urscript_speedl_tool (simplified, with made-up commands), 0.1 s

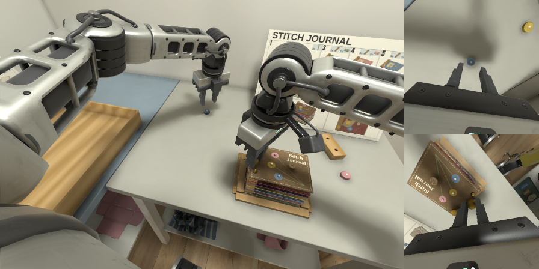R 119 324 238, 0 100 -1, -75 0 -66, 19. L 23 373 537, -7 98 16, 90 -1 44, 38. Base. Head 25 46. Camera 439, 0 72 70, 100 0 0

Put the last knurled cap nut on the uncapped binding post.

right: speedl(in_tool([0.050, 0.019, 0.004, 0.00, 0.00, 0.00]), a=5)
right: rq_move(234)
left: speedl(in_tool([0.000, 0.000, 0.000, 0.00, 0.00, 0.00]), a=5)
left: rq_move(166)
set_base([0.000, 0.000, 0.00])
set_head([0.00, 0.00])
